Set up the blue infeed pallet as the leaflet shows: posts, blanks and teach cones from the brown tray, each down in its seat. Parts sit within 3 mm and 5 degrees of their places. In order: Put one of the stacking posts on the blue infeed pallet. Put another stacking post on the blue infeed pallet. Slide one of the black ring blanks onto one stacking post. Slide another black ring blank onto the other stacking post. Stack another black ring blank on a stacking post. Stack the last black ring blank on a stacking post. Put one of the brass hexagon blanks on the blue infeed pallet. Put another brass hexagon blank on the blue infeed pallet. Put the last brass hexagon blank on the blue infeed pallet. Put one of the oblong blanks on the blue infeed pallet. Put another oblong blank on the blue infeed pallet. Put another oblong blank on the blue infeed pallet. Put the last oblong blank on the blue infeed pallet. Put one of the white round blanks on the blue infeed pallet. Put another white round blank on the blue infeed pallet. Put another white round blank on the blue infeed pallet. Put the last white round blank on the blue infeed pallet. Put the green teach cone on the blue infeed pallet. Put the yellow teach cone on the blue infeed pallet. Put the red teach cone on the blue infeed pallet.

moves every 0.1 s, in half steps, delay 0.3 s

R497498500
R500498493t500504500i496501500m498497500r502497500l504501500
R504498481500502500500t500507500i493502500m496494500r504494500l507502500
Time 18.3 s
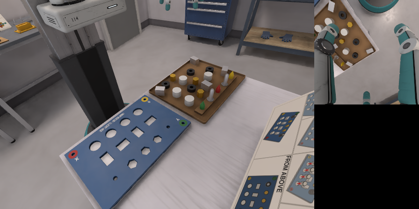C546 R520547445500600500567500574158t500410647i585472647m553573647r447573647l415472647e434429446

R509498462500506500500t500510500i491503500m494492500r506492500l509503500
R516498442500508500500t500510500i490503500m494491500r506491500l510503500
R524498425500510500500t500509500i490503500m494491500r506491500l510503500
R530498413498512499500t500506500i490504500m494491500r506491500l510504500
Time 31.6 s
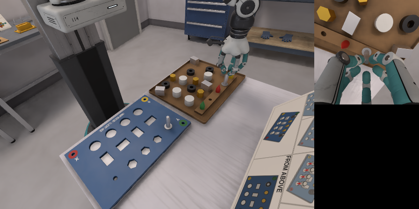C546 R568606400500600500595500531025t500479646i520494646m512517647r488516646l480493646e484489423

R497524500
R497512500
hold
hold
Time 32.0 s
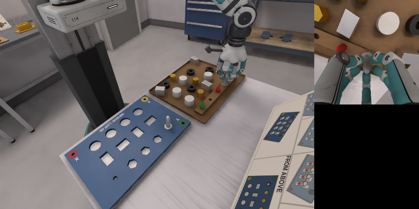C546 R567614399500600500595500531025t500479646i520494646m512517647r488516646l480493646e485495423

hold
Rt500501500i499500500m498498500r501500500l501500500
Rt500504500i496501500m497496500r503497500l504502500
Rm497496500
Rt500504500i495502500m496495499r502496500l505502500
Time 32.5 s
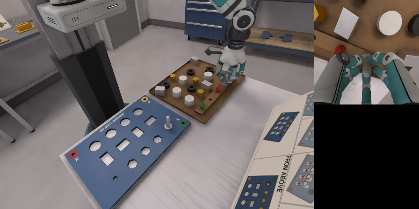C546 R567616399500600500595500531025t500479646i520493646m512517647r488516646l480493646e485496423

Rt500504500i495502500m496495500r503496500l505501500
Rt500504500i495502500l505501500
Ri495502500m500500499r503496500l505501500
Rt500499500i499500500r502498500l501500500
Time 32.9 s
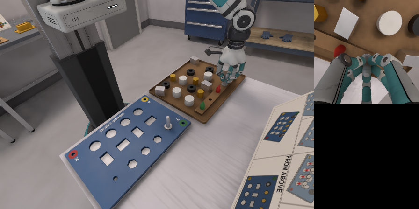C546 R568616399500600500595500531017t500483646i516494647m509513647r490514646l483495647e485496423

Rt500504498i493502496m495493496r504495497l507502496
Rt500508495i488504492m491488493r506491493l512504492
R496496499r506491493
R496484499m493490494
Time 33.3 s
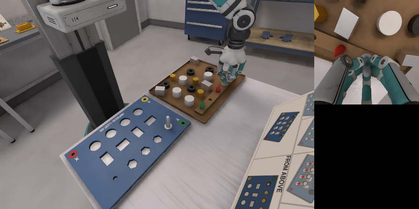C546 R568616399500600500595500531014t500484647i514495648m509512647r492511647l486496648e485496423

R496468499
R487448490
R474434478t500508496i488504493m493489493r507492494
R454434461t500509495i487504492m492488492r508490493l513504492
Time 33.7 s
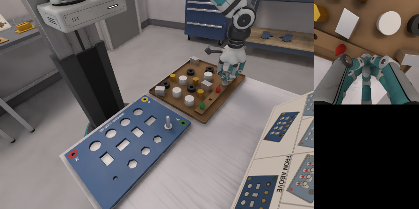C546 R567615399500600500595500531011t500486646i513496647m507510647r492510646l487496647e485495422

R438446446t500510495i485505491m491487491r509489492l515505491
R428458436m491486491r509488491
R424468431
R423476430t500510494
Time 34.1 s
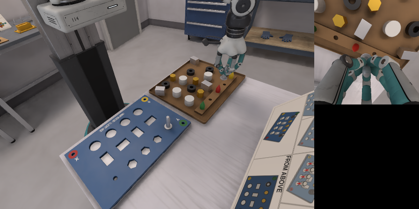C546 R560601393501600500595499531010t500486646i513496647m507510647r492510646l487496647e481482420

R422482431
R422486431
R421488428
R421490428
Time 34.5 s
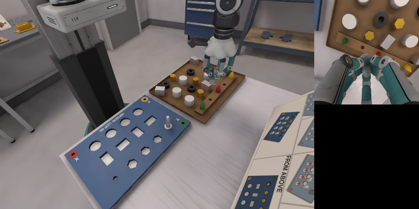C546 R544595377501600500595499531010t500486646i513496647m507510647r492510646l487496646e472470413

R420492430
R420496430
R421496428
R421496428
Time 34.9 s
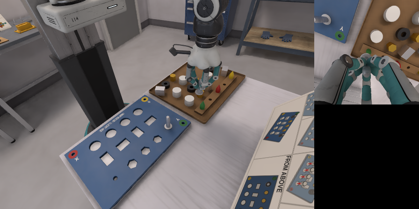C546 R529594363501600500595499531010t500486646i513496647m507510647r492510646l487496646e464464405

R420498430
R422498431
R423498430
R421498428
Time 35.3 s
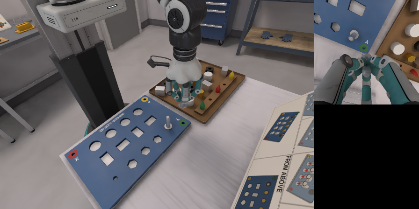C546 R510593345501600500595499531010t500486646i513496647m507510647r492510646l487496646e455461397

R421498428
R421498428
R422500431
R422500431
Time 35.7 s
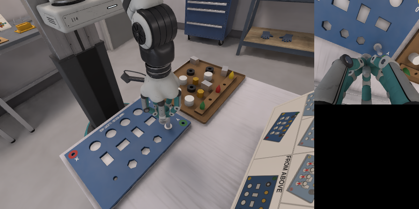C546 R493593329501600500595499531010t500486646i513496647m507510647r492510646l487496646e447461389

R423502430
R423508430
R423514432
R430524437i484505490m492487491r509489491
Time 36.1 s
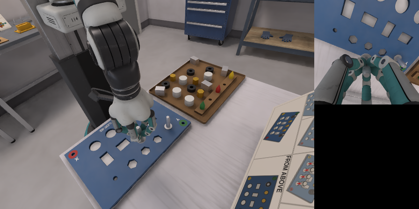C546 R478594315501600500595499531010t500486646i513496647m507510647r492510646l487496646e438464382

R441534446
R461544466
R481550486
R494544498499500502500
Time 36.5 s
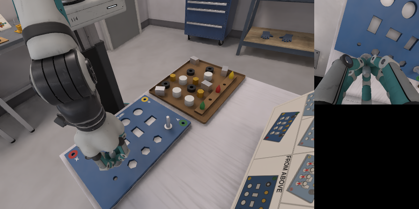C546 R460599298501600500595499531010t500486646i513496647m507510647r492510646l487496646e431471373

R499530502
R500514503
hold
hold
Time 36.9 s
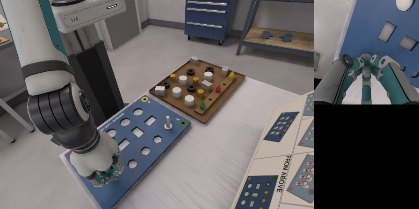C546 R456609294500600501595500531010t500486646i513496647m507510647r492510646l487496646e429480368

hold
hold
R500498503
R502498504
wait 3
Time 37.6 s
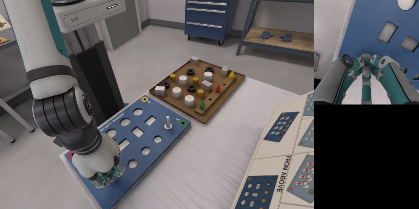C546 R456610295500600500595500531010t500486646i513496647m507510647r492510646l487496646e429481368

R499502504
R499506504
R499506504m493487493r509489492
R500504503
R500506503
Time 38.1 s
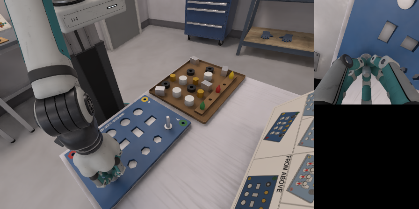C546 R456611295500600500595500531010t500486646i513496647m507510647r492510646l487496646e430482368

R499508502
R499508502
R499508502
R499504502
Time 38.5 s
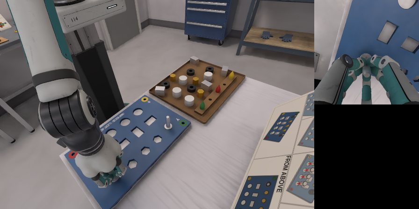C546 R456613295500600500595500531010t500486646i513496647m508510647r492510646l487496646e430483367

R499500502
Rm492487491l515505490
hold
Rt500508496i488504493m494490494r507492494l512504493
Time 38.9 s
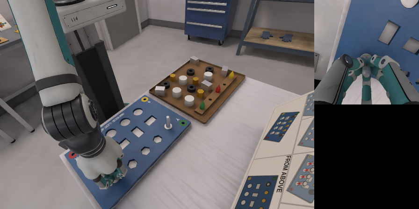C546 R456615295500600500595500531010t500486646i513496647m508510647r492510646l487496646e430484367

Rt500503499i496501498m498497498r502497498l504501498
Rt500499500i501500500m500500501r500501500l499500500
Rm500501500r500501500
Ri501500500m501501500r500501500l499500500
Rt500499499r500501499
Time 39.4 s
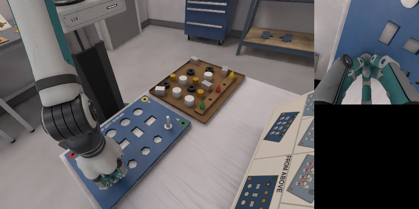C546 R456615295500600500595500531011t500486646i513495647m508510647r492510646l487496646e430484367

Rt500497500i503499500m502502500r498502500l497499500
Rt500492499i507498499m505506499r495506499l493498499
Rt500489500i510497499m507509499r494508500l489497499
R499498502t500488501i511497500m507511500r493510501l489496500
Rt500491501i510497501m506510500r494509501l490497501
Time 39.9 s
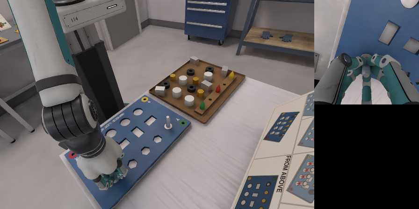C546 R456615295500600500595500531014t500484646i515495647m509512648r491512646l485495647e430484367

Rt500496501m504506500l494498501
Rt500499500
hold
R499496502
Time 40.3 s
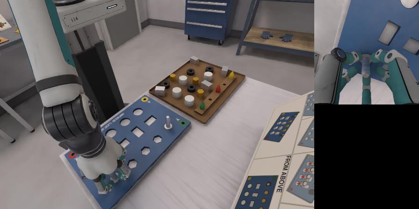C546 R456615295500600500595500531040t500470647i526492646m516522647r484522646l473491646e430484367

R499484502
R499470502
R500456503
R504450508
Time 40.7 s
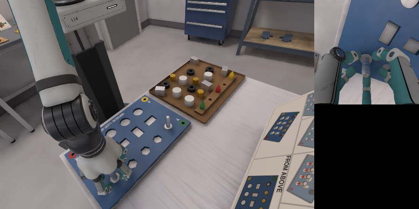C546 R456615295500600500595500531045t500469647i529490647m518525647r482525646l471490647e430484367

R512456527
R524466548
R538478569
R549486584
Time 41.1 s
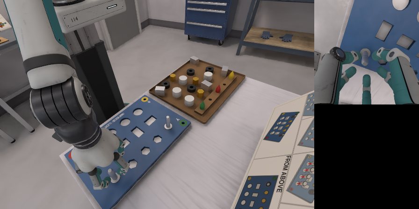C546 R457605296500600500595500531045t500469647i529490647m518525647r482525646l470490647e429478369

R552492591
R550494593
R550496593
R550498593
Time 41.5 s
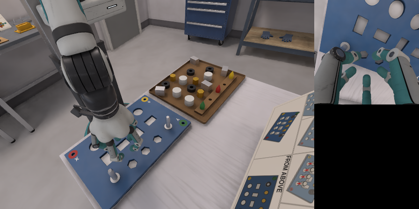C546 R466601312500600500595500531045t500469647i529490647m518525647r482525646l470490647e434468376

R550498593
R552498591
R550498593
R549498592
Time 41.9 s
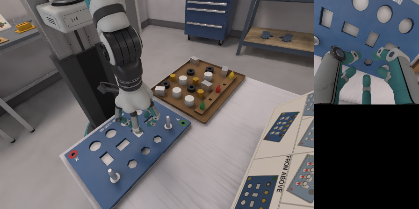C546 R477601333500600500595500531045t500469647i529490647m518525647r482525646l470490647e440460386

R549498592
R550498590
R550500590
R550498590
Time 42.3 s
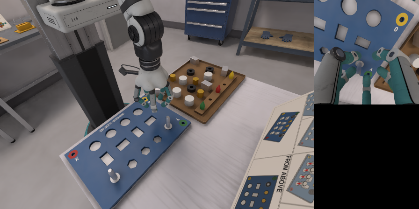C546 R489601354500600500595501531045t500469647i529490647m518525647r482525646l470490647e448455395

R549498592
R549498592
R549498592
R550500590
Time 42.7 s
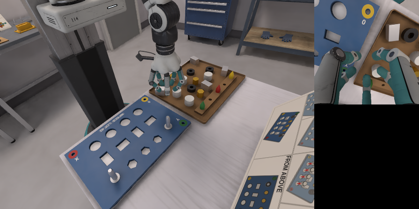C546 R501601374499600500595501531045t500469647i529490647m518525647r482525646l470490647e455453406

R550502590
R550502590
R550504590
R548510589
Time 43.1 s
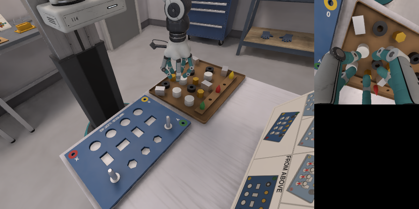C546 R511601392499600499595501531045t500469647i529490647m518525647r482525646l470490647e461453417

R546518589
R546524585
R539534572
R529542554
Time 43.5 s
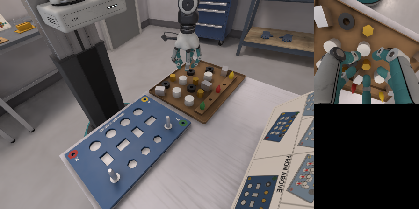C546 R524604415499600500595501531045t500469647i529490647m518525647r482525646l470490647e468455428

R514538531
R504528511
R499514502
hold
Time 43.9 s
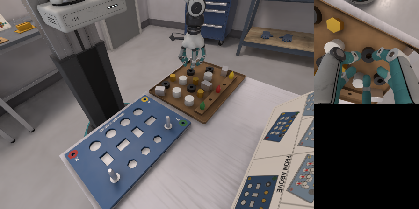C546 R532612429499600500595501531045t500469647i529490647m518525647r482525646l470490647e475463436

hold
hold
hold
hold
